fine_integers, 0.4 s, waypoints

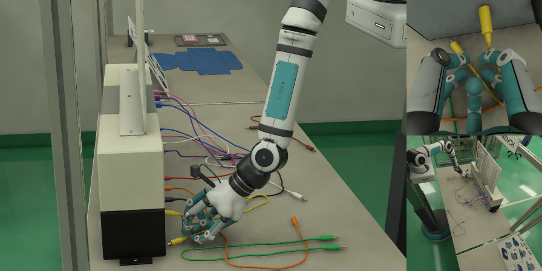R 627 288 17, 64 -12 -76, -71 -47 -52, 28, tips 0 -24 147, 23 -8 147, 13 16 146, 13 -17 93, -18 -6 146. Base. Camera 771 1524 716, -12 -93 -35, -99 13 0
62705,28770,1699,-23097,14532,-9348,2810,0,-2445,14690,2328,-766,14676,1288,1571,14650,1272,-1718,9336,-1772,-622,14631,0,0,0

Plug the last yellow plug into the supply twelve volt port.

62752,28721,1386,-23135,14544,-9277,2112,0,-2437,14690,2354,-700,14628,488,871,14350,1250,-1734,9368,-672,-122,14231,2,6,0
